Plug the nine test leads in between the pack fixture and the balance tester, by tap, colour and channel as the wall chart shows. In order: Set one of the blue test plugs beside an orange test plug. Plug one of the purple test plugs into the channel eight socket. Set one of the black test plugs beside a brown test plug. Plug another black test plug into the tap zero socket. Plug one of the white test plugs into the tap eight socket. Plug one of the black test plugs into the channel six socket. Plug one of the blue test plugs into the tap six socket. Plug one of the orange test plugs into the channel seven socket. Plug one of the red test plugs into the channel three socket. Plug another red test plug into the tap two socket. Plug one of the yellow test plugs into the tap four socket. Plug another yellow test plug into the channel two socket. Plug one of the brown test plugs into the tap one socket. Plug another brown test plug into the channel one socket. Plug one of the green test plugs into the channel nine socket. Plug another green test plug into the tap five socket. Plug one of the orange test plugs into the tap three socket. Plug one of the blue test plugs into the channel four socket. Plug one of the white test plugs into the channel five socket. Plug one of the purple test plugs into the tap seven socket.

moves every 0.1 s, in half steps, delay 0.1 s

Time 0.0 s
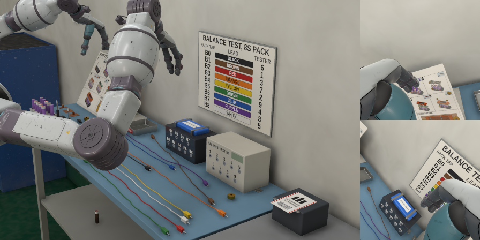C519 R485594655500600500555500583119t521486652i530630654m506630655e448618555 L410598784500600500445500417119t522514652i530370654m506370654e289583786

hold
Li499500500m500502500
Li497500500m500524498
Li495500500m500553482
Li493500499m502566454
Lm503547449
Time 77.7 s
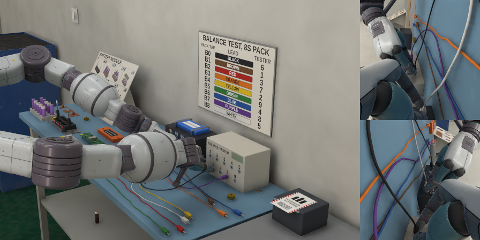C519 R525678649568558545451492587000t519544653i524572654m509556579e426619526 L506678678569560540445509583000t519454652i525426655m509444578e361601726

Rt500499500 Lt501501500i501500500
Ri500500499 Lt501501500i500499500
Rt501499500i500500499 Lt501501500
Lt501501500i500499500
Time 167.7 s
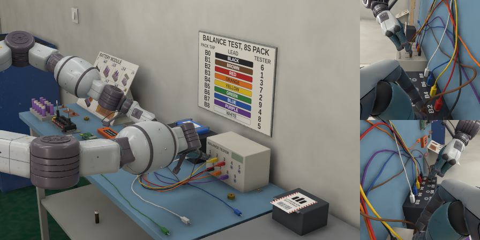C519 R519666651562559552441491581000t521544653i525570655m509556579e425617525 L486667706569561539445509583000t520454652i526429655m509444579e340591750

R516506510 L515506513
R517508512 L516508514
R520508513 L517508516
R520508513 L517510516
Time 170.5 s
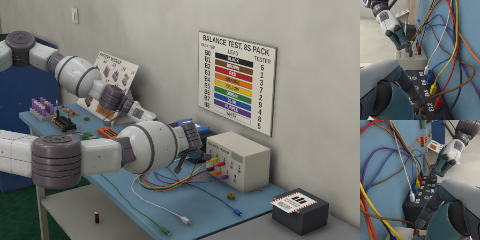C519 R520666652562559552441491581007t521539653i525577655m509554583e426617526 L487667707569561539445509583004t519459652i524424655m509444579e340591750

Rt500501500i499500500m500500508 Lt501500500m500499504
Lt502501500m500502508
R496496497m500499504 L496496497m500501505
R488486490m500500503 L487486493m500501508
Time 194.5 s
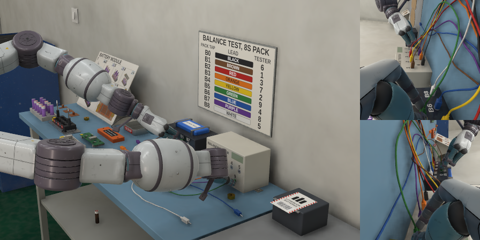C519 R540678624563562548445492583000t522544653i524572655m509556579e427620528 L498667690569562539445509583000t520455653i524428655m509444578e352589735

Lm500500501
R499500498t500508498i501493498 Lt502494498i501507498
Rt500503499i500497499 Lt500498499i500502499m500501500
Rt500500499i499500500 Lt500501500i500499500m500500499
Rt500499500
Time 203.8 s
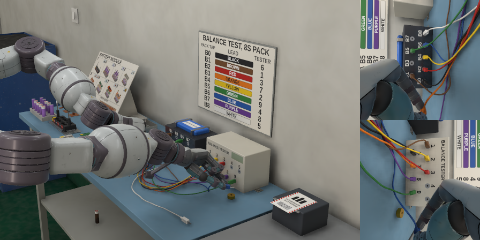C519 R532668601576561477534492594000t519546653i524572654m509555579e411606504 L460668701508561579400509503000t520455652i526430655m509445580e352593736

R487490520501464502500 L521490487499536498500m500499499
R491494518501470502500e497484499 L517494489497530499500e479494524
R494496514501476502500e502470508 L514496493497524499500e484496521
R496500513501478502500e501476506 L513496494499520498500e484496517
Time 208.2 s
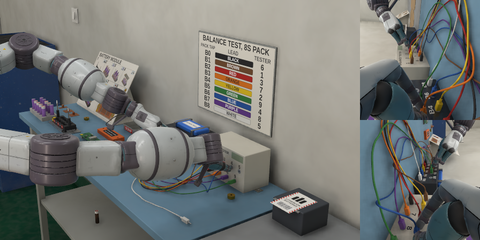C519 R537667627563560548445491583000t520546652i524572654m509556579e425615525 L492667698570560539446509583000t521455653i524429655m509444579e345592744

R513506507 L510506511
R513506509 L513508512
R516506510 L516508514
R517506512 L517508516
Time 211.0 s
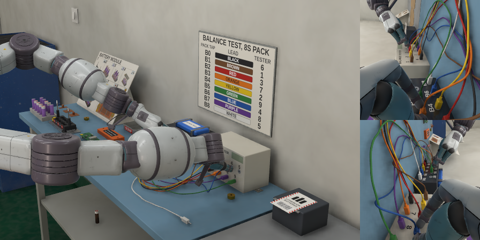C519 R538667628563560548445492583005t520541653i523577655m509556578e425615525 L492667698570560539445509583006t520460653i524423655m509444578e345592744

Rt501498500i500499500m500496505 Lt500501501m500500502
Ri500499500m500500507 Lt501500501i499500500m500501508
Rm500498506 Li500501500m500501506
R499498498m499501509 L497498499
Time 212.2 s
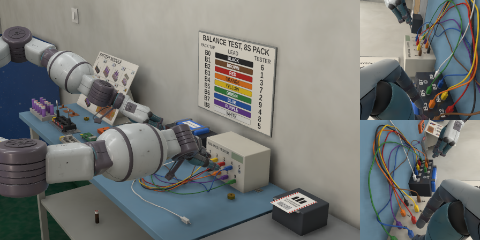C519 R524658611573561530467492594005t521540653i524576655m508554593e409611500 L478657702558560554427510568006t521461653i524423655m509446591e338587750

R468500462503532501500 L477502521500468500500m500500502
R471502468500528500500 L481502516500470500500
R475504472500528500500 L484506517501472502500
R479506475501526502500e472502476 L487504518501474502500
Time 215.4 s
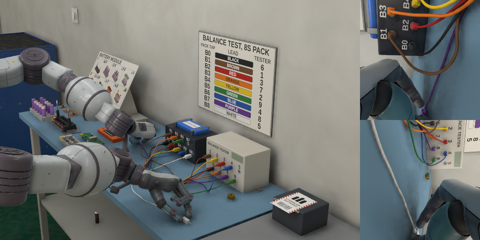C519 R502683576553561442578491562005t520540653i524576655m508554593e404612495 L460683728475562574408509461005t519460653i524423655m509446593e358605731

R502508499
R502508499t503499500
Lt503501500
Lt504501500i500501499
Rt503501501i500498500 Lt503499500i500504499
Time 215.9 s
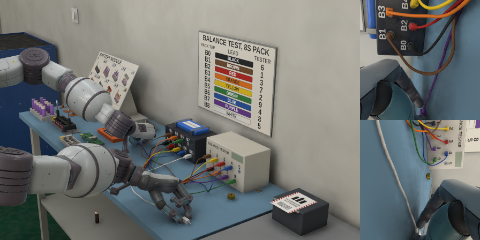C519 R502683576553561442578491562005t519540653i524576655m508554593e404612495 L460683728475562575408509461005t519460653i523423655m509446593e358605731

Rt503504501i501495500 Lt503496501i501506500
Li501505500
Rt502506500i501493500 Lt502495500i501507500
Rt502507499i501492499 L501510502t502493499i501508499
Rt502504499i501491499 Lt502493499i501508499
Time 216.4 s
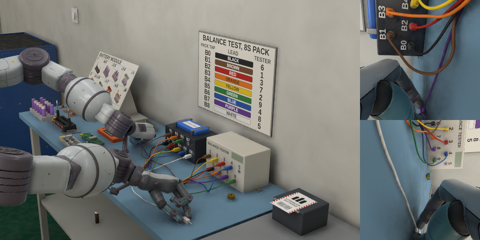C519 R502683577553561442578491562000t520544654i524573656m508554593e404612495 L460683728475562575408509461000t520456654i524426656m509446593e358605731

Rt503508497i502489496m500500499 Lt502496499i501508498
Rt503516495i503482493m500499496 Lt503489496i503515495m500500497
Rt504523492i505476490 Lt503481493i504523491m500501496
R501508497t503521493m500500496 Lt504479492i505525490m500501496
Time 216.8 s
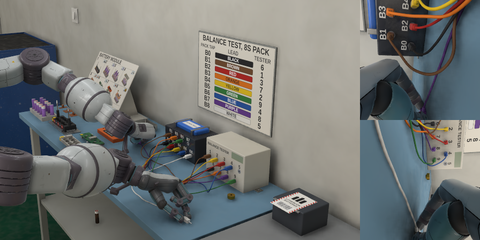C519 R502683577554561442578491562000t520545653i524572656m508554591e404612495 L460683728475561575408510461000t520454653i524427656m509446591e358605731

Rm500500496 Lm500500496
Rt504519493i501476490m500500496 Lm500500496
R500514500m500500496 L501514497i502525490m500500496
R501500502t506519493m500500496 L499502494t504482494m500500496
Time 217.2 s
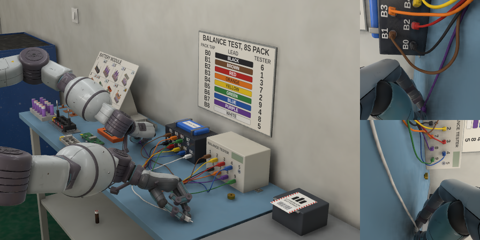C519 R502683577554561442578490562000t518547653i526572656m508554586e404612495 L460682729475561575408511461000t520452652i527427656m509446586e358605731

R504480504499498503500 L496482491497502504500
R506462513499486503500t507518494i503480492m500500496 L495446480499508503500m500500496
R505454520500472500500t506512497i502487496 L495416467500514500500t505486496i501518494e484440508
R507458523500462500500t506510497i502488496m500501497 L499414453500522500500t505491498i500512496m500499497e483436506
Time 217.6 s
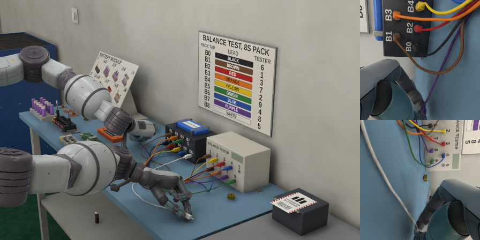C519 R504678579557561445574492567000t519545653i524571655m508554581e401613492 L460675725478561576407509465000t519454653i526429656m509446581e356598732

R513468521500460500500t505513496i502486495m500502498e479510479 L506428450500530500500t505490497i500513496e479446511
R519476524500460500500t504516495i502484494e472512476 L513446449498534501500t504490497i500511496m500498498e479456513
R520482526503460501500t504518494i503482493 L517458449498536501500t503487496i501513495e481466512
R521482523503460501500t504521493i503480493 L519468448500538500500t503485495i502515494e483472511
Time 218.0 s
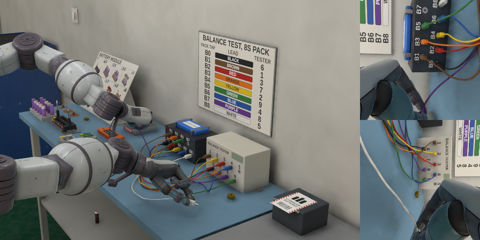C519 R507671585570561463552492585000t520544653i524571655m508556578e396616487 L462661715495561579401509487000t520456653i524429656m509444579e352588734

R522482522501460502500t505523492i504478492 L521470447500540500500t504482494i503517494
R524484526500460500500 L523476448498540501500t504480493i503519493
R524488526500460500500t505522492 L524486450497538499500t504479492i504521492
R525490523503464501500i503478491 L525490456499534498500t504478492i504523491e489492510
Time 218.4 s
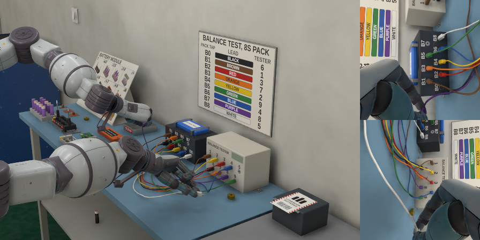C519 R512667591577561484526493596000t520545653i526570656m508556578e395615486 L467655703517561577401508515000t520455653i524429655m509444578e349585737

R523492520503468501500 L524496463499530498500
R521494519502472499500 L523496466499528498500
R520496517500476500500 L519502471498526501500
R519496515500478500500 L517500476498524501500
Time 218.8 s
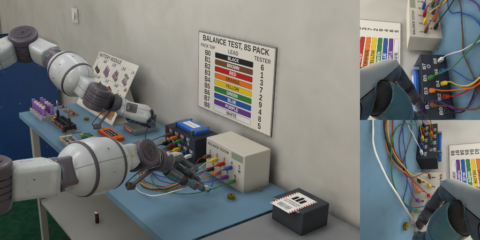C519 R516666596579561502504492600000t520545653i526570656m508556578e398612488 L473654695533561572407509536000t520454653i524429655m509444578e348584738

R518494513500478500500t505519494i502481493 L518502478497522499500e496504506
R518498513500478500500t504514496i500486495e517500516 L520502477499522498500e499500503
R521498516500478500500t504512497i500488496e521506521 L522504473500524500500t505481494i504521493e503506501
R522498518501476502500t504511497i501490496e525506523 L522506473500524500500t504487496i503515495e500508504
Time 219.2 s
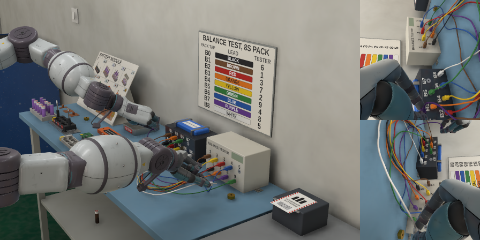C519 R520665600578561514488492599000t520544653i524571655m508556578e401612492 L477654689545561565414509550000t520454653i524429655m509444578e348585738

R524498521501474502500t504515496i502487496 L525510474497526499500t504484495i503518494
R531498527500468500500t504517495i503485495 L534514470497532499500t504481494i502520493
R538498530500464500500t503512496i502489496 L540520469500538500500t504479493i503522492
R544500534500462500500t503512496i502487495 L547528472500540500500t504478492i503522491
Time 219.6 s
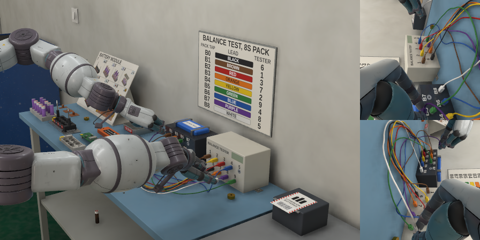C519 R525664605573562530468491594000t521545653i525571656m508556578e409612501 L484656682557561554427509567000t520455653i524429656m509444578e349588738

R549502536500464500500t503515495i502485494 L550532479499536498500e518520487
R550504538500472500500t503517495i502483494 L553538489497526499500t505478492
R545506536499482498500t503519493i502481493 L547538496497518499500
R535508525497492499500t503521492i503479492 L533534504
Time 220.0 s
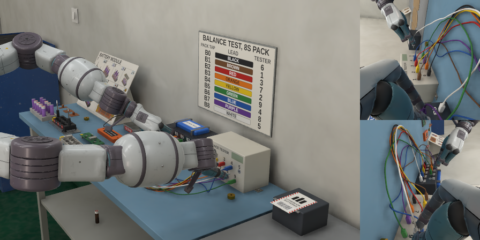C519 R535665614563561547446491584000t521545653i524571655m508556578e421613517 L495663678568562540443509582000t520455653i524429655m509444578e354592734

R521504514t503516495i503483495e520510530 L519520506
R508500507t503510498i502489497 L506508504t505483495i503517494
Lt504489497i502511497
Rt503511497 Li502510497
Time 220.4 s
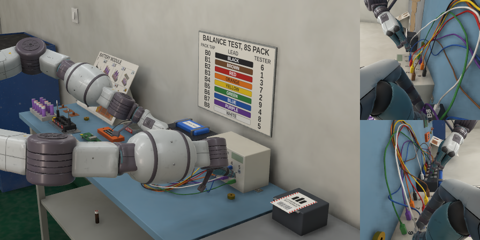C519 R539666617562562548445492583000t521544654i525571656m508556578e423614522 L499667679569561538445509583000t520455653i524429656m509444578e355595733

hold
hold
hold
hold
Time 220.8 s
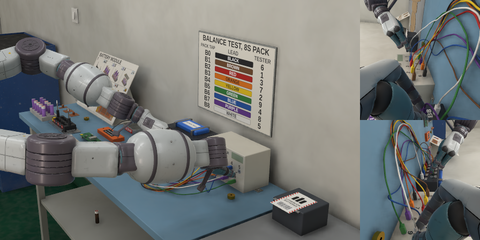C519 R539666617563562548445492583000t521544654i525571656m508556578e423614521 L499667679569561538445509583000t521455653i525429656m509444578e355595733

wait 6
R504500503504500498500 L504498503
R507500505503500496500 L507498505502500499500
R510502506503500496500 L510498506
R510500506 L510500506
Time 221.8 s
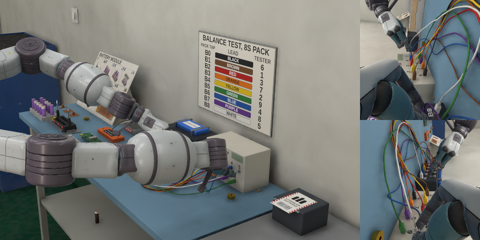C519 R540666617564560549445491583000t521544654i525571656m508556578e424615522 L500666679569561539445509583000t521455653i525429656m509444578e355595732

R510500506 L510500506
R509500504 L509502504
hold
Rt502513496i502487495 L505502502t502487496i501513495
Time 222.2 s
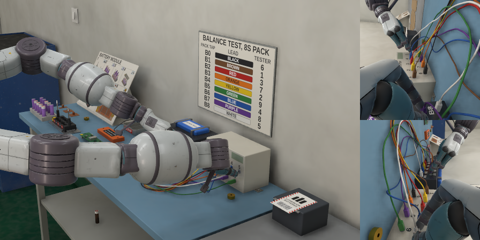C519 R541666618564559549445491583000t521545654i525571656m508556578e425615524 L501666680569561539445509583000t521455653i525429656m509444578e356595731

R504502503t502515495i502484494 Lt502485495i502516494
Rt502517494i503483493 Lt503483494i503517494
Rt502519493i503481493 Lt503480493i503519493
Rt503521492i504479492 Lt503479493i503521492
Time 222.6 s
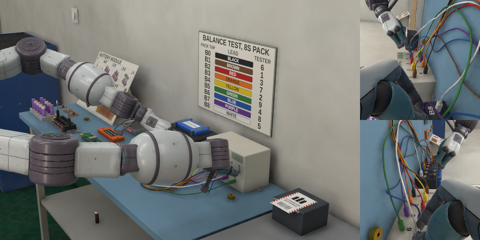C519 R542666618564559549445491583000t521545653i525571655m508556578e425615524 L502666680569561539445509583000t521455653i525429655m509444578e356595731

R504502503t503523492i503477491 L504504503t503477492i504524491
R507504505i503476491 L505506506
R508506507i503476490e504512509 L509506509
R508506507e504516507 Li503524490
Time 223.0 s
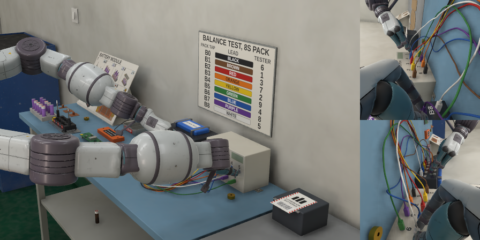C519 R542667619564559549445491583000t520545653i524571655m508556578e425616525 L502666681569561539445509583000t521455653i526429656m509444578e356595731

R507506505e503510505 L508506507
R507502505e504502507 L507504505
R510504506e505504511 L508506507
R513506507 L511506508
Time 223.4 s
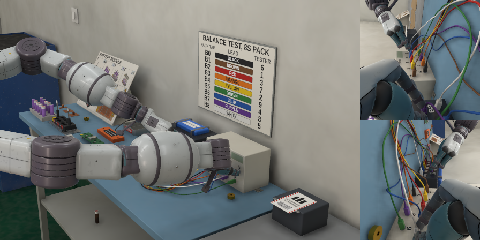C519 R542667619564559549445491583000t520545653i524570655m508556578e426617526 L502666681569561539445509583000t521454653i529430656m509444578e357595731

R515508508 L513510509
R516506510 L517508512
R519508511 L518510513t505477492
R521508512 L518510513
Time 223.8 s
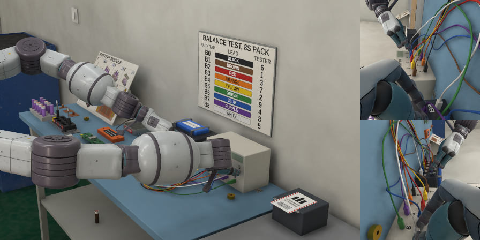C519 R543667619564559549445491583000t521545653i524570655m508556578e426618527 L503666682569561539446509583000t521454653i529430656m509444578e357595730

L518510513
R520508513
R517508512 L511510508
R513508509 L507510505
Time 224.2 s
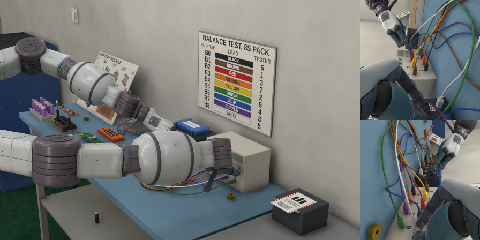C519 R543666619564559549445491583000t522545653i525570655m508556578e426618527 L504666682569561539445509583000t522454653i529429656m509444578e358595729

R511506508 L504508504
R507506505 L501506502
R504504504 L500504500
R504504504 L497504499
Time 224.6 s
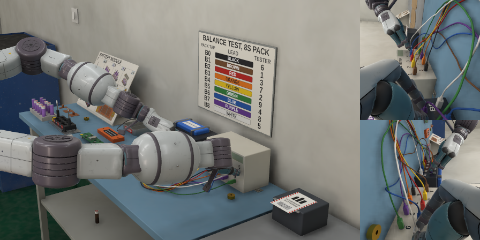C519 R543667619564559549445491583000t521545653i525570655m508556578e426617526 L504666682569561539445509583000t521454653i529429656m509444578e357595730

R504504504
Lt506477492
R504502504
hold
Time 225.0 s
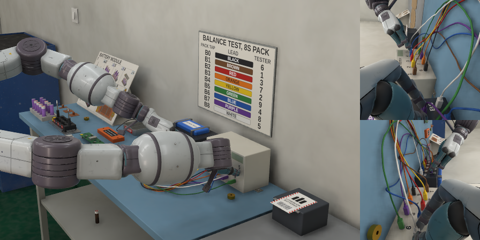C519 R543667619564559549445491583000t521545653i525570655m508556578e426617526 L503666682569561539445509583000t521453653i529429656m509444578e357595730

hold
R507504505 Lt507478491i500525489
R511504508
R513504509
R517504512 Lt508476491i504523491
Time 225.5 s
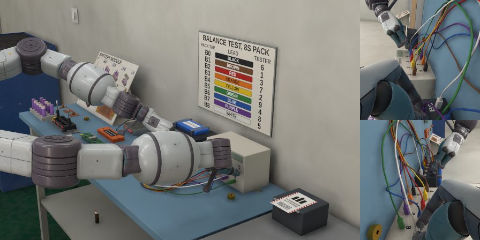C519 R543667619564559549445491583000t521545653i525570655m508556578e426618526 L503667682569561539445509583000t521455653i524429655m509444578e357595730

R519506511
R519506511
R518504509499500498500
R519506511
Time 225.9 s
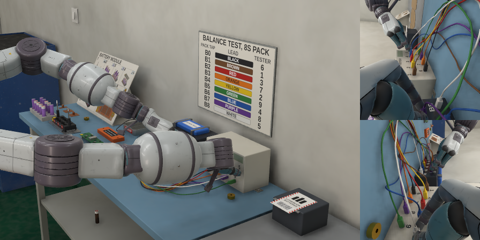C519 R544667620563560549444491583000t522545653i525571655m508556578e427618528 L503667682569561539445509583000t521455653i524429655m509444578e357595730

R519506511
hold
R513504509
R510504506
R507502505
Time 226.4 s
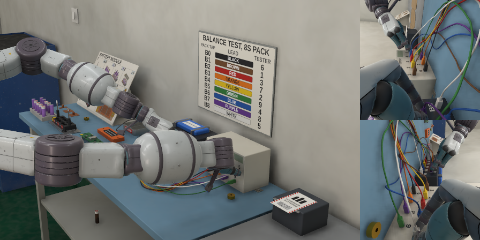C519 R544667620564560549444491583000t522545653i525571655m508556578e427618528 L503667682569561539445509583000t521455653i524429655m509444578e357595730

R504502503
R502502504
R501502502
hold
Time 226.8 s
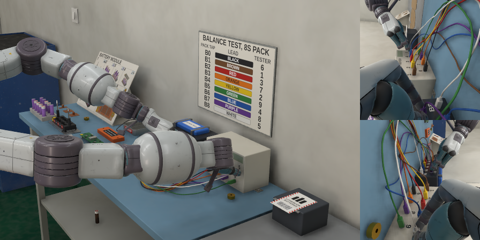C519 R544667620564559549445491583000t522545653i525570655m508556578e426618527 L503667682569561539445509583000t521455653i524429655m509444578e357595730

hold
R498500501
hold
R497500499t503521492i504479492
